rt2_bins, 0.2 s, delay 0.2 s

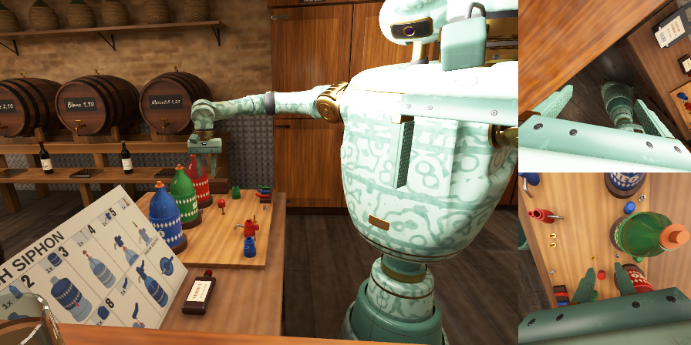R 377 -542 191, 6 6 -100, 83 -55 2, 35. L 464 281 409, 0 0 -100, 0 -100 0, 110. Base. Camera 775 401 531, -52 -79 -33, -83 56 -4

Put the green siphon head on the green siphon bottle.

0 93 108 111 125 129 176 167 128 128 128 128 128 128 0 128 128 128
